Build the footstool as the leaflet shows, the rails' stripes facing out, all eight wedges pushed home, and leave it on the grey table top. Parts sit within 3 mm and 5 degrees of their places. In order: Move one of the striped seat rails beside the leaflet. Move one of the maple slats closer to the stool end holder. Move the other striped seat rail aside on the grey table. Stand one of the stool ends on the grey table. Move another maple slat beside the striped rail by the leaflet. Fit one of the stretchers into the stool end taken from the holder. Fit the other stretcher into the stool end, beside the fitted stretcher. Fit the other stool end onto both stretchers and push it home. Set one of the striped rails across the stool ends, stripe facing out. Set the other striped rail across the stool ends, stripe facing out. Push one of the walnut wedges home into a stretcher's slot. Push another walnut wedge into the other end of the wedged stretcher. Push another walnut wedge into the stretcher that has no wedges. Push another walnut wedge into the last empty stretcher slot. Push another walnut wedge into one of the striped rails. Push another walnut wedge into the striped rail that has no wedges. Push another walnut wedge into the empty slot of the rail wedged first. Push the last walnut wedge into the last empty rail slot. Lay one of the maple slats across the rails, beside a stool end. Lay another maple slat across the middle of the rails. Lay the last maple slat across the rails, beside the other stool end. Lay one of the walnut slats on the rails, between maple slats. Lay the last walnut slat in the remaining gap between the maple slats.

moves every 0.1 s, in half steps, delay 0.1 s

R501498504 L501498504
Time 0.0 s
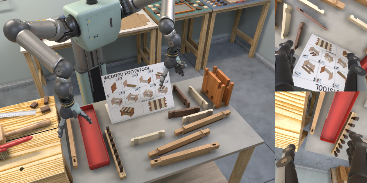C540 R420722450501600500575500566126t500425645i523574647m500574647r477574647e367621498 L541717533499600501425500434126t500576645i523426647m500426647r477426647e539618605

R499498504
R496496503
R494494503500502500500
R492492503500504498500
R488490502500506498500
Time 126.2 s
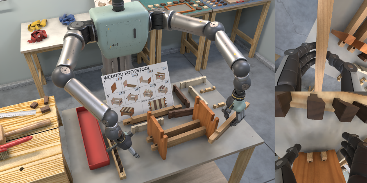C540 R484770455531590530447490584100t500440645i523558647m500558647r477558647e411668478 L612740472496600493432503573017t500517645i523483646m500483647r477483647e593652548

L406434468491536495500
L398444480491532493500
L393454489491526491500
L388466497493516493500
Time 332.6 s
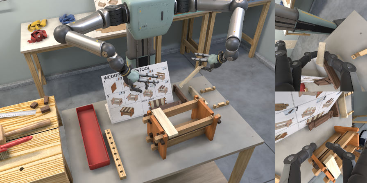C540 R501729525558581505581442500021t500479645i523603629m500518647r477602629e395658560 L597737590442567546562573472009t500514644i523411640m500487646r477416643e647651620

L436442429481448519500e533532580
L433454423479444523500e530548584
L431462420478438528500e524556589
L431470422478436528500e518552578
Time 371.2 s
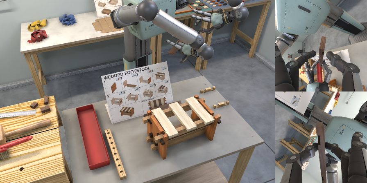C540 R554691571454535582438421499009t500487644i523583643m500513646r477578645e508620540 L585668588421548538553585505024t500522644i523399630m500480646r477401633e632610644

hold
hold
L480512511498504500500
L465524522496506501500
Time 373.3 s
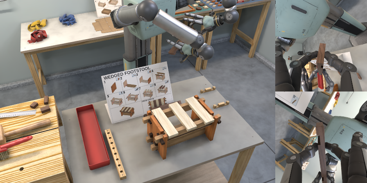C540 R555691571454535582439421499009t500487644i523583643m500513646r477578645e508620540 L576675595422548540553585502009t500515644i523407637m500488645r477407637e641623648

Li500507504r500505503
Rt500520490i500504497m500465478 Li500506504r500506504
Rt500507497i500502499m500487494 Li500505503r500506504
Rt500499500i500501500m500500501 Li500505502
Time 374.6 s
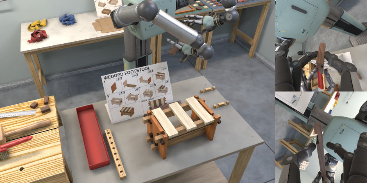C540 R555691571454535582438421499026t500477644i523595636m500521646r477591638e508620540 L576675595422548540553585502009t500515643i523421645m500488645r477418644e641623648

R502494489i500505496r500507494 Lr500503501
R509490480r500504497
R514486473
R517482467i500502498
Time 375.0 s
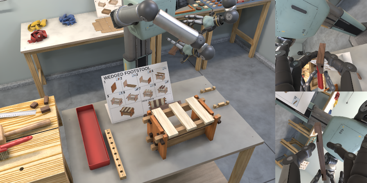C540 R556690568454535582438421499027t500477645i523601631m500521646r477602630e509621540 L576675595422548540553585502009t500515643i523422645m500488645r477422645e641623648

R515482469e514516500
R509488480i500502498e508514499
Ri500503497e504510497
hold
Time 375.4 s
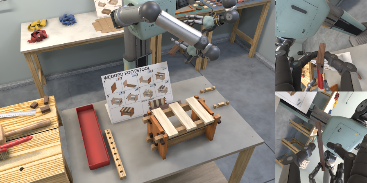C540 R559686562454535582438421499027t500477645i523600631m500521646r477603629e511622541 L576675594422548540553585502009t500515643i523422645m500488645r477422645e641623648

hold
hold
hold
hold
R496500501
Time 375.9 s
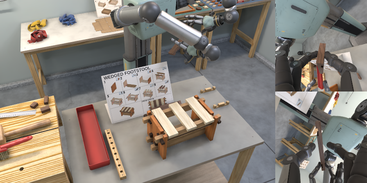C540 R559686562454535582438421499027t500477645i523601631m500521646r477602629e511623540 L576675595422548540553585502009t500515643i523422645m500488645r477422645e641623648

hold
hold
hold
R478478514
R456454529 L494502499498500502500
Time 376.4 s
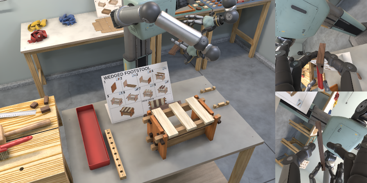C540 R559687562454535582438421499027t500477645i523601631m500521646r477602629e511623540 L576675595422548540553585502009t500515643i523422645m500488645r477422645e641623648

R436436543 L481512481497494505500
R423430551 L467526461495486509500
R416426556 L456542438492478513500
R416428556 L449552423491472520500
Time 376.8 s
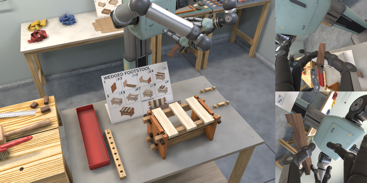C540 R547675570454535582438421499027t500477645i523601631m500521646r477602629e496612540 L573678590419546535550586503009t500515643i523422645m500488645r477422645e644631646

R421436553 L448556417488464524500
R429444548 L446558415486458527500
R438454542 L444560416484454529500
R451466534 L445558418485452531500
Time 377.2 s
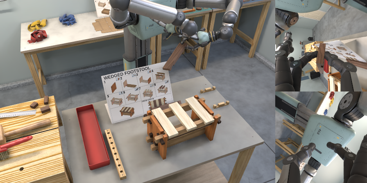C540 R529660583454536581438421500027t500477645i523601631m500521646r477602629e470607538 L560692569405532507532595507009t500515643i523422645m500488645r477422645e648666645

R473482520 L445560418483450533500e484622515
L444562414483448533500
R500498502 L444562414483448533500
L446562415483450531500
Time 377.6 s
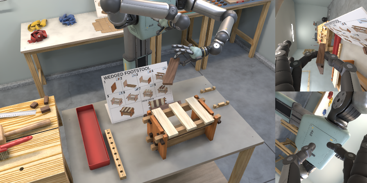C540 R524657586454535582438421500027t500477645i523601631m500521646r477602629e466609537 L548705550405508470508600503009t500515643i523422645m500488646r477423645e642692646

L442562416483450531500
L442562414484450529500
L442564412486454527500
L446562413486460525500
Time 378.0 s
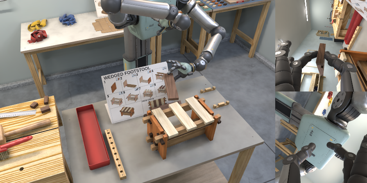C540 R524657586454535582438421499027t500477645i523601631m500521646r477602629e466609537 L537716533419487443489599493009t500515643i523422645m500488646r477423645e629712644

L455558418489466522500e378572458
L464552427491472518500e388548457
L480542440494480511500
L495532454497486505500
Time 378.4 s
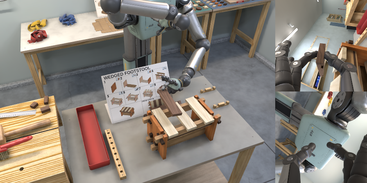C540 R524657586454535582438421499027t500477645i523601631m500521646r477602629e466609537 L528729515439470427476595481009t500515643i523422645m500488646r477423645e604727636

L500516476
hold
hold
hold
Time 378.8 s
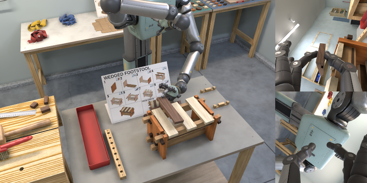C540 R524657586454535582438421499027t500477645i523601631m500521646r477602629e466609537 L527734508444468424475594478009t500515643i523422645m500488646r477423645e596729632

hold
L498498502498500500500
R501498506
hold
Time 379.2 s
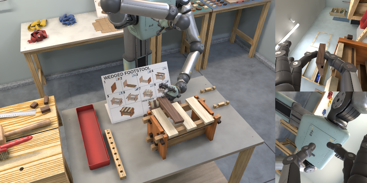C540 R524657586454535582438421499027t500477645i523601631m500521646r477602629e466609537 L527734508444468424475594478009t500515643i523422645m500488646r477423645e596729632

hold
R503498506
hold
hold
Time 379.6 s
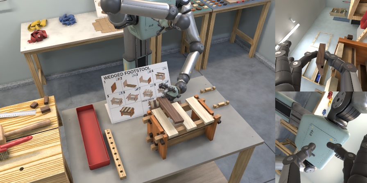C540 R524656586454535582438421499027t500477645i523601631m500521646r477602629e467609537 L527734508444467424475594478009t500515643i523422645m500488646r477423645e595729632

L511520490500502500500
L517542481
L514536484
L507520491498498500500
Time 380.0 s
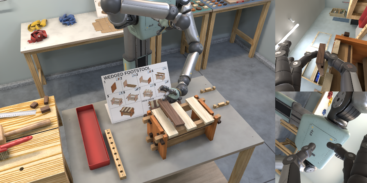C540 R524656586454535582438421499027t500477645i523601631m500521646r477602629e467609537 L529739506443468424475594479009t500515643i523422645m500488646r477423645e593729630

R499498506 L506506497498496500500
L505500503500494500500
L507496507
L507498507500498498500
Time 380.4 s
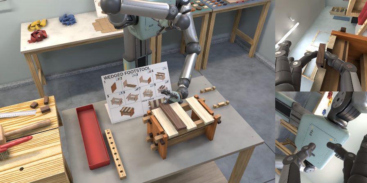C540 R524656586454535582438421499027t500477645i523601631m500521646r477602629e466609537 L530741504445467423475594478009t500515643i523422645m500488646r477423645e590729629

L505498503504498487500
L502498502510500476500
L502498502512500474500
L502500502509502478500
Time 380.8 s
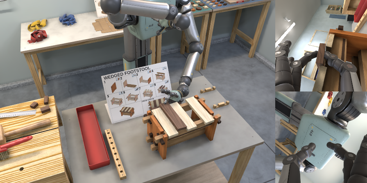C540 R524656586454535582438421499027t500477645i523601631m500521646r477602629e466609537 L531742504444475421484597481009t500515643i523422645m500488646r477423645e596728630

L502502500504506487500
L500504498501508496500
L500504500
hold
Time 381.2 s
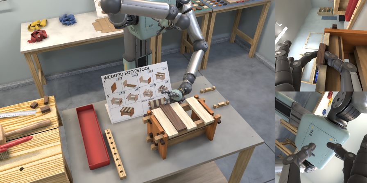C540 R524656586454535582438421499027t500477645i523601631m500521646r477602629e466609537 L532743504439485422493599486009t500514643i523422645m500488646r477423645e601724628

hold
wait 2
L502496502
hold
L502496502
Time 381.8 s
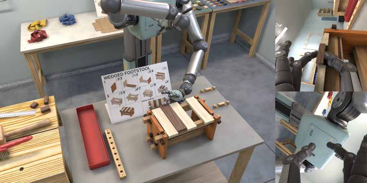C540 R524656586454535582438421499027t500477645i523601631m500521646r477602629e466609537 L532743503439485423493599486009t500514643i523422645m500488646r477423645e601724628

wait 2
L503496504t500477488m500535478
Lt500491497m500515494
L503496504t500501500m500500501
Lm500499500
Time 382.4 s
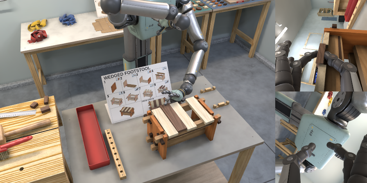C540 R524656586454535582438421499027t500477645i523601631m500521646r477602629e466609537 L532743503439485423493599486010t500515643i523422645m500487646r477423645e601724628

L501498504500500500500
L499498506t500500499m500500499
L496498515t500502499m500499499
L492498524
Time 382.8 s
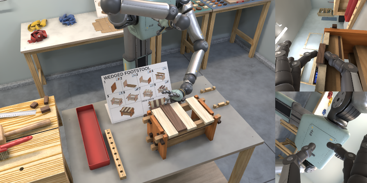C540 R524656586454535582438421499027t500477645i523601631m500521646r477602629e466609537 L532743504439485423493599486015t500518644i523422645m500485646r477423645e602724629

L490496528
L490490528
L495482519
L499474506
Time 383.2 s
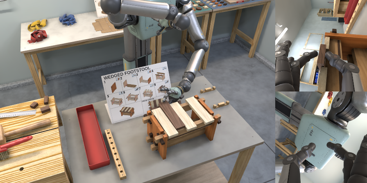C540 R524656586454535582438421499027t500477645i523601631m500521646r477602629e466609537 L530741509439485422493599486017t500519643i523422645m500485646r477423645e604726632

L503478495
L505490491t500499500
L504498489
L505498491
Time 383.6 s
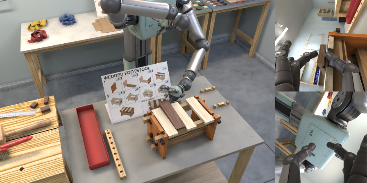C540 R524656586454535582438421499027t500477645i523601631m500521646r477602629e466609537 L531739507439485422493599486017t500519643i523422645m500484646r477423645e605725631

L503496495
hold
hold
Lt500499500
L499498506
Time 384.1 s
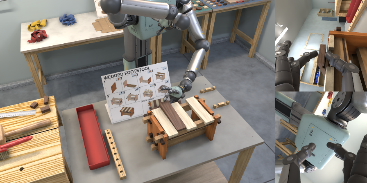C540 R524656586454535582438421499027t500477645i523601631m500521646r477602629e466609537 L531739506439485423493599486017t500519643i523422645m500484646r477423645e604724630

L495498517e507498503
L488500528
L486498537
L484498541
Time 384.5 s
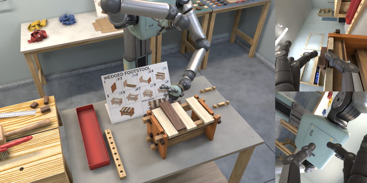C540 R524656586454535582438421499027t500477645i523601631m500521646r477602629e466609537 L529739511439485423493599486016t500518643i523422645m500484646r477423645e606725633

L490498528t500500501i500492496m500498501r500492496
Lt500501501i500486492m500497501r500486493
L500498502t500502501i500486492r500486492
Li500487491r500487491
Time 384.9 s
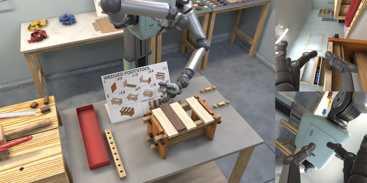C540 R524656586454535582438421499027t500477645i523601631m500521646r477602629e466609537 L528739514439485423493599486019t500519644i523413641m500483646r477413640e607726635

L502498500i500488491r500488491
L506500485t500501501i500491493m500499500
L511500468i500494495
L509498470r500497498
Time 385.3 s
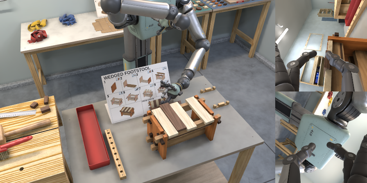C540 R524656586454535582438421499027t500477645i523601631m500521646r477602629e466609537 L529739511439485423493599486021t500520645i523399631m500482647r477400631e606726634

L507498481
L508498487r500499499
L506496489i500498498
L505498493
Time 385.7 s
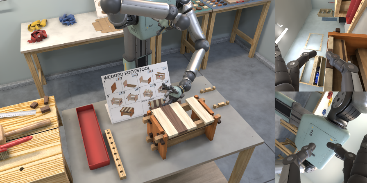C540 R524656586454535582438421499027t500477645i523601631m500521646r477602629e466609537 L530739506438485423493599486021t500520645i523399631m500481647r477399631e604724630

Lt500501500r500497497
hold
hold
L498496512t500502500
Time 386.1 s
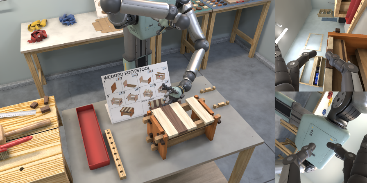C540 R524656586454535582438421499027t500477645i523601631m500521646r477602629e467609537 L530739506438485423493599487021t500519644i523399631m500481647r477400631e603724630

L492496528
L484498541
L483498543
L489498530t500499500
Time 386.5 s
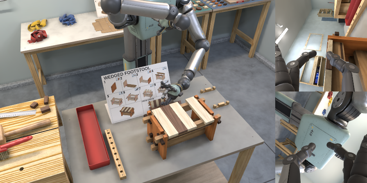C540 R524656586454535582438421499027t500477645i523601631m500521646r477602629e466609537 L528739513439485422493599486023t500521645i523399631m500481647r477399631e606726635

Lt500499500
hold
hold
hold
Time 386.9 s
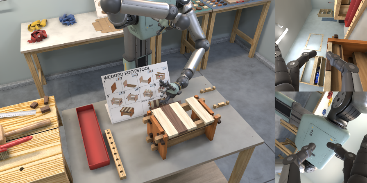C540 R524656586454535582438421499027t500477645i523601631m500521646r477602629e466609537 L527739514439485422493599486022t500520645i523399631m500481647r477399631e606726636

hold
L523498517511502502500t500502500m500498500e528488510
L550496533522504509500e557480527
L572492547535508515500e576470545
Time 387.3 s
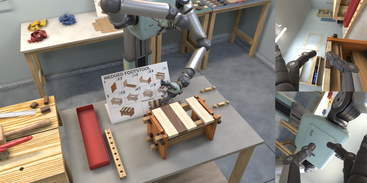C540 R524656586454535582438421499027t500477645i523601631m500521646r477602629e466609537 L531739516438488422492599492023t500521645i523399631m500480647r477399631e608726637

L580488560545512517500
L581490574545512517500
L572502584537510514500
L563522589522508509500
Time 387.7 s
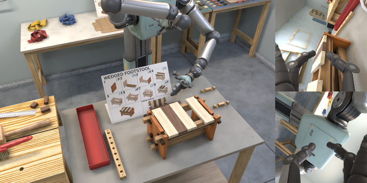C540 R524656586454535582438421499027t500477645i523601631m500521646r477602629e466609537 L550739532433506426479594527025t500522645i523399631m500479647r477399631e629716653

L551542589
L542560585511490494500e522490577
L533570578522474486500
L522572565531462481500
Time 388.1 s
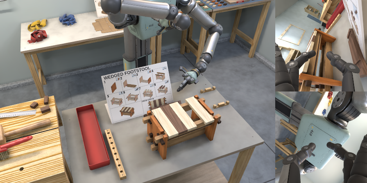C540 R524656586454535582438421499027t500477645i523601631m500521646r477602629e466609537 L560751549439517423480591536025t500522645i523399631m500479647r477399631e635714671

L515572556537458476500
L511572543537458476500
L507572531533462481500
L500558510522474486500e476528490
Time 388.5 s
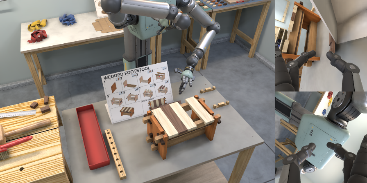C540 R524656587454535582438421499027t500477645i523601631m500521646r477602629e466609537 L563766559465543417482584551025t500522645i523399631m500479647r477399631e633716679

L497544492511486492500
L496524488
hold
hold
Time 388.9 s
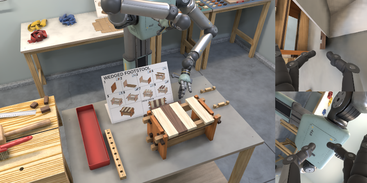C540 R524656586454535582438421499027t500477645i523601631m500521646r477602629e467609537 L563774558475551418481581556025t500522645i523399631m500479647r477399631e628721676

hold
hold
hold
L498500500
hold
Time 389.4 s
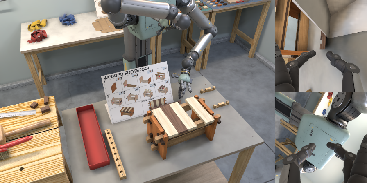C540 R524656586454535582438421499027t500477645i523601631m500521646r477602629e466609537 L563774558475551418481581556025t500522645i523399631m500479647r477399631e628721676

hold
hold
L493508491502500500500t500499500i500498498m500503499r500498498
L485516480t500496499i500500499m500508498r500500499
L485518472t500499500i500498498m500502500r500498498
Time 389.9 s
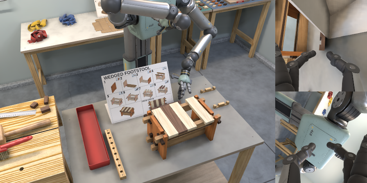C540 R524656586454535582438421499027t500477645i523601631m500521646r477602629e466609537 L562775556475552418481580556024t500522645i523400631m500481646r477400631e628722675

L487518472i500496496m500498501
L493512479i500496496r500497498
L496506488t500500501m500501501r500496497
L497502496t500496500m500505500
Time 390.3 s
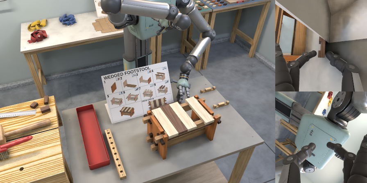C540 R524656586454535582438421499027t500477645i523601631m500521646r477602629e467609537 L560779551475552418481580556022t500521644i523401632m500481647r477400631e624725670

hold
L498500500t500495500m500506500
Lt500496500m500505500
Lt500496500m500500499
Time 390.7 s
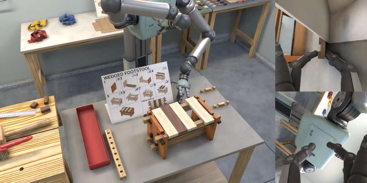C540 R524656586454535582438421499027t500477645i523601631m500521646r477602629e466609537 L559779550475552418481580556014t500517645i523402633m500486647r477399631e623725669

Lt500490496i500497497m500518492r500500499
Lt500479489i500500499m500534480r500503502
Lt500471483i500503502m500544469r500505504
Li500504503r500505504
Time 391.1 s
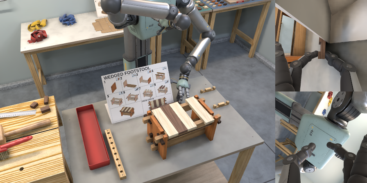C540 R524656586454535582438421499027t500477645i523601631m500521646r477602629e466609537 L559779550475552418481580556010t500515644i523404635m500488646r477404634e623725669

Lt500471483i500504503r500504503
Lt500472484r500503502
Li500501500
hold
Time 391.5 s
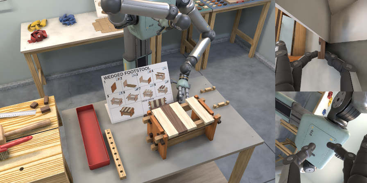C540 R524656586454535582438421499027t500477645i523601631m500521646r477602629e466609537 L559779550475552418481580556009t500514644i523411640m500488646r477411640e623725669

Lr500499499
L503498504
L517496507506500501500
L534494511511500504500
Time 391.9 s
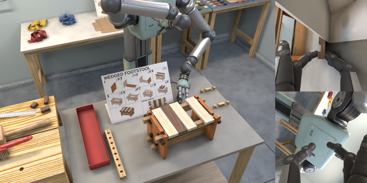C540 R524656586454535582438421499027t500477645i523601631m500521646r477602629e466609537 L561779551475553419480579558009t500514644i523416643m500488646r477415643e624725670

L555492514513500506500
L561492517517502505500e543456503
L558490511524500508500e543454487
L547488505530498511500
